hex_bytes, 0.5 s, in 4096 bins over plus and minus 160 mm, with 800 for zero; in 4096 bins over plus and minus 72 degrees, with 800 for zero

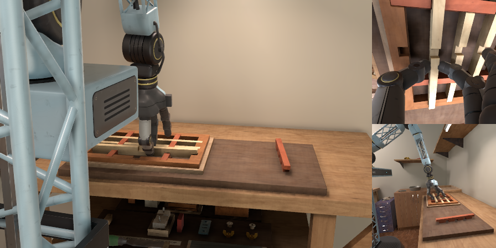R -92 408 1210, 4 98 17, 14 -18 97, 9, tips 0 -16 175, 30 95 176, 0 16 177, -30 95 176. Base. Camera 1308, 0 27 96, 100 -1 0

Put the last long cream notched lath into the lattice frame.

7E97EA884801825808FFA800800800800800800800800800800800800800800800
